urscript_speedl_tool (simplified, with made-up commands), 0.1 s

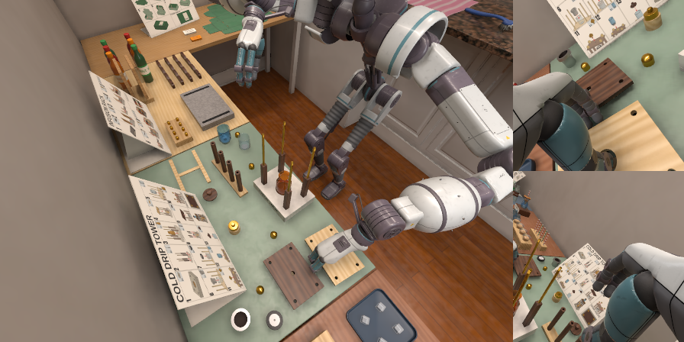R -40 468 701, -11 94 -32, -30 -34 -89, 60, tips 22 17 153, 33 98 155, 9 99 154. L 197 832 230, 0 100 0, 89 0 46, 50, tips 22 -23 153, 30 -94 155, 6 -93 154. Base. Camera 861, -3 82 58, 100 4 0

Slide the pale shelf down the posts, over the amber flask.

right: speedl(in_tool([0.000, 0.000, 0.000, 0.00, 0.00, 0.00]), a=5)
right: rq_move(125)
right: set_thumb([0.000, 0.000, 0.000])
right: set_index([0.000, 0.000, 0.000])
right: set_middle([0.000, 0.000, 0.000])
left: speedl(in_tool([0.004, -0.002, 0.003, 0.00, 0.00, 0.00]), a=5)
left: rq_move(146)
left: set_thumb([0.000, 0.000, 0.000])
left: set_index([0.000, 0.000, 0.000])
left: set_middle([0.000, 0.000, 0.000])
set_base([0.000, 0.000, 0.00])
